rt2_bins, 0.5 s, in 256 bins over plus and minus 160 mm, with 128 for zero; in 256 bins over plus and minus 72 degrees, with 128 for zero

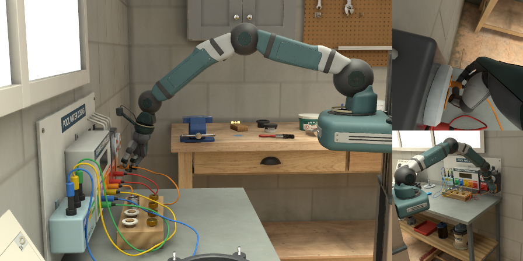R 754 100 81, 30 61 -73, 1 -77 -64, 3, tips 18 34 106, 18 59 108, 6 45 62. Base. Camera 167 1483 463, 24 -96 -17, -97 -24 0

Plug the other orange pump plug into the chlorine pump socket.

0 131 129 128 129 130 126 255 128 130 126 128 126 126 128 128 129 128 128 128
